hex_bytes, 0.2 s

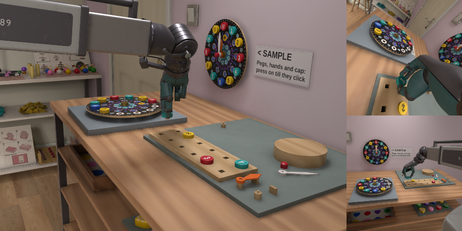R -12 267 974, -1 100 -1, -11 1 99, 23, tips 14 28 121, 24 66 123, 6 66 122, -8 29 64, -17 31 57. Base. Camera 350, 1 27 96, 100 -2 0

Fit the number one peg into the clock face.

8339427C9801800BB9EA280580D7FA7FB7F17F98027F17FB800800800800800800800800800
